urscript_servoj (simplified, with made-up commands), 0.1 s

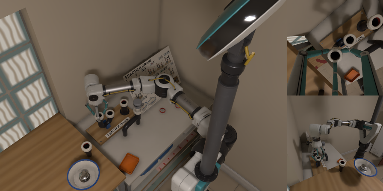R joints 96 12 -93 68 93 -89 -148, 710 -17 171, 0 -1 -100, -92 -40 0, 47, tips 0 -29 198, 25 15 199, -27 16 199. Torso joints 311. Base. Camera -142 495 1522, 44 -46 -77, -72 -69 0
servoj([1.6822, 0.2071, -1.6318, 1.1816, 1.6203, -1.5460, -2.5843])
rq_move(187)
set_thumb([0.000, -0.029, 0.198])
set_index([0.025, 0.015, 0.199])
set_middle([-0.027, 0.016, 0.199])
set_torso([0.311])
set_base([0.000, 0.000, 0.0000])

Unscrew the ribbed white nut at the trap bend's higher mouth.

servoj([1.6861, 0.2134, -1.6380, 1.1949, 1.6254, -1.5336, -2.5516])
rq_move(208)
set_thumb([0.000, -0.021, 0.196])
set_index([0.014, 0.009, 0.196])
set_middle([-0.016, 0.010, 0.196])
set_base([0.000, 0.000, 0.0001])
